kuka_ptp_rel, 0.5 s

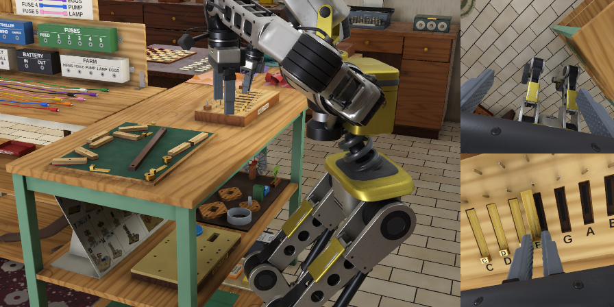R joints 75 140 -88 100 -78 69 -5, 85 -650 851, 17 -11 -98, -58 -82 -1, 13. L joints 125 45 -89 114 123 -103 72, 333 160 1040, 0 0 -100, 0 -100 0, 110. Torso joints 291. Base. Camera 571 1342 1371, -20 -92 -35, -98 21 1

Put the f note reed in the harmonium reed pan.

R: PTP_REL {A1 0.61, A2 0.14, A3 -1.69, A4 -1.05, A5 -0.10, A6 -0.95, A7 -1.52}
R: GRIP(0.3)
